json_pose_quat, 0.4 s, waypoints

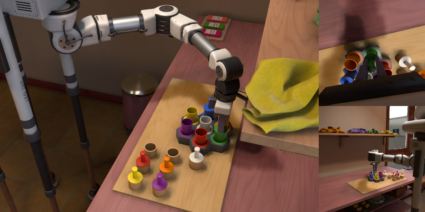R 813 -42 102, 1 0 -100, 1 -100 0, 21. Base. Camera 895 -938 888, -25 74 -62, 95 32 0
{"arm": {"position": [0.813, -0.042, 0.102], "rotation": [0.002, 1.000, 0.003, 0.004], "gripper": 0.021}, "base": [0.000, 0.000, 0.000]}

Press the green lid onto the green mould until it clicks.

{"arm": {"position": [0.813, -0.042, 0.108], "rotation": [0.003, 1.000, 0.003, 0.001], "gripper": 0.032}, "base": [0.000, 0.000, -0.001]}
